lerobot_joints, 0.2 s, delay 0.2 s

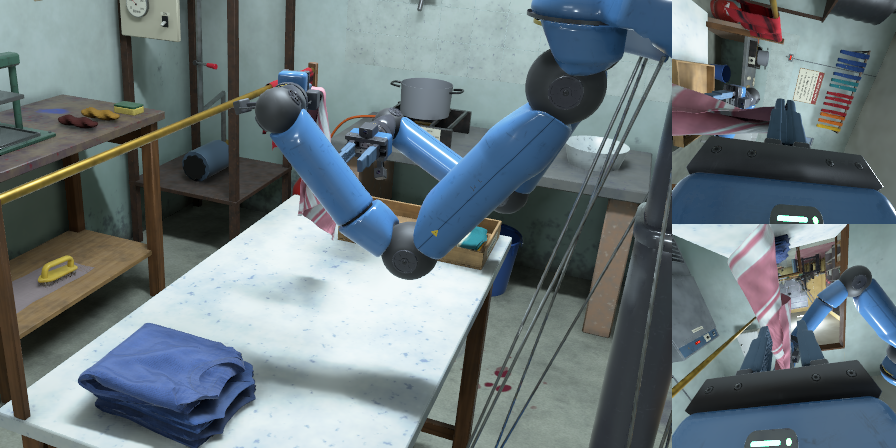R joints 9 15 99 86 -100 -66, 516 -65 260, 2 99 -14, -100 2 0, 37. L joints 8 28 110 82 -88 -131, 575 60 431, 25 -97 -7, 2 -7 100, 2. Torso joints 670. Base. Camera -28 1345 759, 35 -85 -39, -92 -39 5
{"right_j1.pos": 9.2, "right_j2.pos": 15.4, "right_j3.pos": 99.0, "right_j4.pos": 85.6, "right_j5.pos": -100.5, "right_j6.pos": -66.4, "right_grip.pos": 39, "left_j1.pos": 7.8, "left_j2.pos": 28.3, "left_j3.pos": 110.3, "left_j4.pos": 82.3, "left_j5.pos": -88.5, "left_j6.pos": -130.8, "left_grip.pos": 2, "t1.pos": 670.5, "forward.pos": 0.0, "left.pos": 0.0, "turn_left.pos": 0.0}

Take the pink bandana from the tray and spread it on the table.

{"right_j1.pos": 9.2, "right_j2.pos": 15.4, "right_j3.pos": 99.1, "right_j4.pos": 85.6, "right_j5.pos": -100.5, "right_j6.pos": -66.4, "right_grip.pos": 39, "left_j1.pos": 7.8, "left_j2.pos": 28.3, "left_j3.pos": 110.3, "left_j4.pos": 82.3, "left_j5.pos": -88.5, "left_j6.pos": -130.9, "left_grip.pos": 0, "t1.pos": 670.5, "forward.pos": -0.1, "left.pos": -0.2, "turn_left.pos": 0.0}
